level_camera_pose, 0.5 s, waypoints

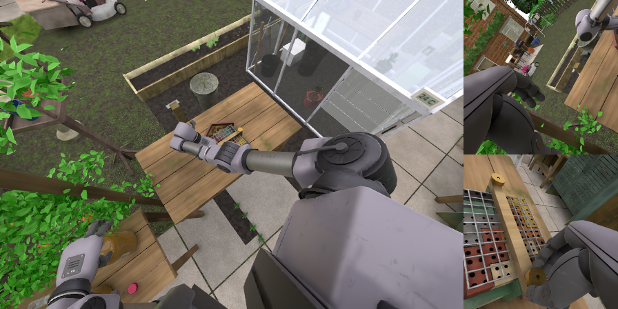R -122 835 363, 0 100 1, 98 0 -19, 22, tips 15 27 124, 22 65 125, 5 63 125, -12 43 56, -28 40 51. L -377 532 -71, -29 94 18, 18 24 -95, 72, tips 15 -4 124, 24 -90 126, 5 -90 125, -11 -40 66, -27 -38 59. Base. Head -60 69. Camera 954, 0 93 36, 100 0 0
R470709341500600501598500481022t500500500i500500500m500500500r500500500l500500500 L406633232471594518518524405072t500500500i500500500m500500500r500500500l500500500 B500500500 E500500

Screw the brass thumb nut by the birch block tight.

R470709341500600500598500481035t500493500i500507500m500509500r500499503l500499502
